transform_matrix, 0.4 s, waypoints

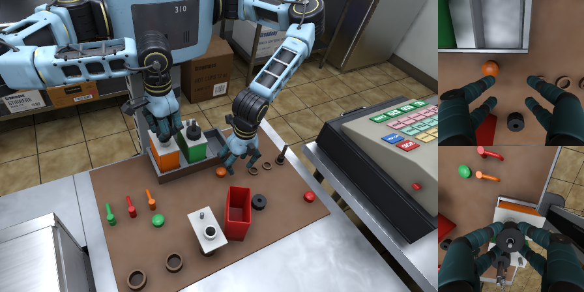R 377 -116 188, -1 3 -100, -98 -22 0, 18, tips 19 -18 129, 19 17 129, -19 17 130, -19 -18 129. L 479 70 70, 0 1 -100, 1 100 1, 44, tips 19 30 131, 19 -30 131, -19 -29 131, -19 30 131. Base. Camera 862 -257 703, -55 36 -75, 46 88 9
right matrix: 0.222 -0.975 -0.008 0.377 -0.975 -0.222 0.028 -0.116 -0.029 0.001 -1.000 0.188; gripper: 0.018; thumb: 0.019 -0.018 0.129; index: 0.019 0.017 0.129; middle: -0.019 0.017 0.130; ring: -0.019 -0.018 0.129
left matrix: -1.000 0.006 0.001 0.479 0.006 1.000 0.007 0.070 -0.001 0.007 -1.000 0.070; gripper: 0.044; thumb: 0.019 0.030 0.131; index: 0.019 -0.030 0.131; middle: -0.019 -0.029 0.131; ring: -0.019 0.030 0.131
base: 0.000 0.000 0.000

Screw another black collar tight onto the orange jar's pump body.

right matrix: 0.275 -0.961 -0.012 0.377 -0.961 -0.275 0.027 -0.116 -0.030 0.004 -1.000 0.187; gripper: 0.004; thumb: 0.018 0.004 0.119; index: 0.021 -0.019 0.106; middle: -0.017 -0.016 0.112; ring: -0.017 0.019 0.105
left matrix: -1.000 0.006 0.001 0.478 0.006 1.000 0.007 0.071 -0.001 0.007 -1.000 0.070; gripper: 0.043; middle: -0.019 -0.030 0.131
base: 0.000 0.001 0.000
